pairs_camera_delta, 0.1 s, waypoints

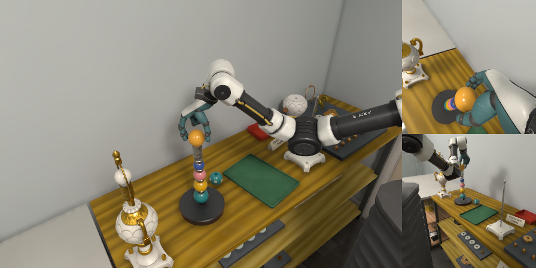R -15 9 873, 13 92 37, -87 -8 49, 64, tips 15 6 125, 24 86 126, 7 85 125, -10 42 57, -22 41 52. Base. Camera 855, -6 -81 -58

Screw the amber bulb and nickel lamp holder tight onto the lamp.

position x=+0 y=-1 z=-2 rotation rx=-1.8 ry=-22.3 rz=-15.6 grip=+3 thumb thumb_x=+0 thumb_y=+0 thumb_z=+0 index index_x=+0 index_y=+3 index_z=+0 middle middle_x=+0 middle_y=+3 middle_z=+0 ring ring_x=+0 ring_y=-1 ring_z=+4 little little_x=+1 little_y=-1 little_z=+4 | base forward=+0 left=+0 turn_left=+0.0
